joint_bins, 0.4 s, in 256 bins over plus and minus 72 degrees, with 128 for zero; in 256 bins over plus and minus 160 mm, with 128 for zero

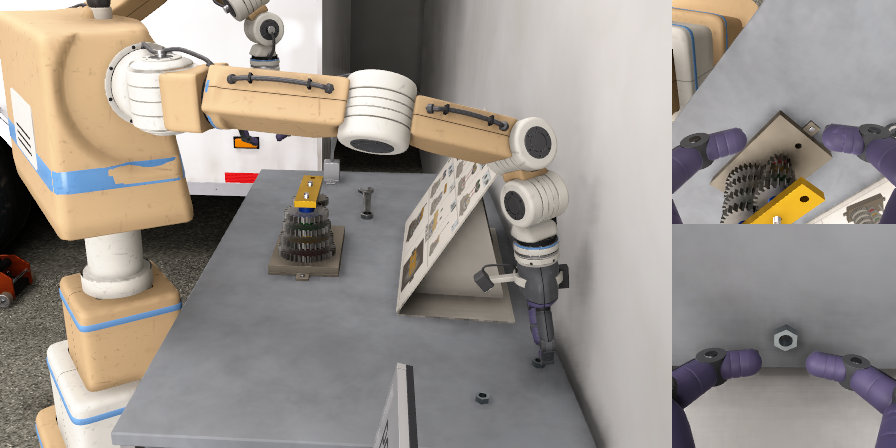R joints 94 51 -122 41 -62 19 33, 445 -619 23, 12 -9 -99, 60 80 0, 28, tips 0 -23 130, 0 22 131. L joints 128 6 -115 102 -62 31 16, 362 94 180, 0 -1 -100, 99 17 0, 48, tips 0 33 130, 0 -32 131. Torso joints 485. Base. Camera -274 -1220 562, 49 79 -36, 85 -52 1

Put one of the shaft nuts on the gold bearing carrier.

127 128 129 128 129 128 128 57 128 128 128 128 128 128 128 128 128 128 128 128 128 97 128 128 128 128 128 128 128 128 128 128
